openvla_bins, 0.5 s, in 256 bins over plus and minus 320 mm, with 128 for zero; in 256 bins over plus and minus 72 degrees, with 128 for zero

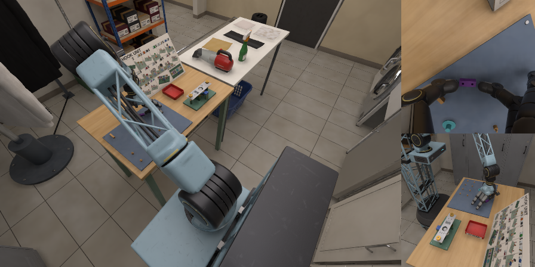R -377 -123 1145, 1 59 80, 96 -23 16, 39, tips 0 -32 158, 30 124 157, 0 30 160, -30 124 157. Base. Camera 862, 0 -59 -81

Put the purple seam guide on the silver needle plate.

128 128 128 128 128 128 46 128 129 128 128 128 128 128 126 128 128 128 128 128 128 128
